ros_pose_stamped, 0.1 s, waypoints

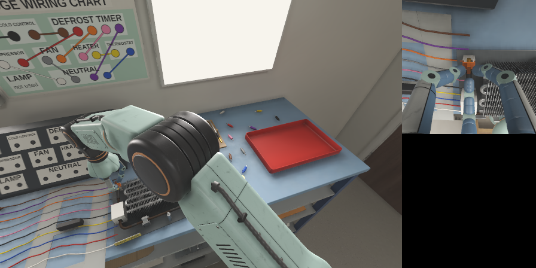R 480 378 61, 0 1 -100, -43 -90 -1, 14, tips 0 -15 147, 13 7 147, -13 8 146. Base. Camera 54 185 633, 69 -22 -69, -30 -95 0
pose: {position: {x: 0.4802, y: 0.3777, z: 0.0611}, orientation: {x: -0.976, y: 0.219, z: 0.000, w: 0.004}}
gripper: {position: 0.0145}
thumb: {thumb_x: 0.0000, thumb_y: -0.0150, thumb_z: 0.1467}
index: {index_x: 0.0132, index_y: 0.0073, index_z: 0.1467}
middle: {middle_x: -0.0135, middle_y: 0.0081, middle_z: 0.1463}
base: {forward: 0.0000, left: 0.0000, turn_left: 0.000}

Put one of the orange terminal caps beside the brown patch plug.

pose: {position: {x: 0.4803, y: 0.3777, z: 0.0527}, orientation: {x: -0.976, y: 0.217, z: -0.001, w: 0.003}}
gripper: {position: 0.0053}
thumb: {thumb_x: 0.0000, thumb_y: -0.0099, thumb_z: 0.1468}
index: {index_x: 0.0081, index_y: 0.0052, index_z: 0.1467}
middle: {middle_x: -0.0094, middle_y: 0.0055, middle_z: 0.1463}
base: {forward: -0.0004, left: 0.0006, turn_left: 0.000}
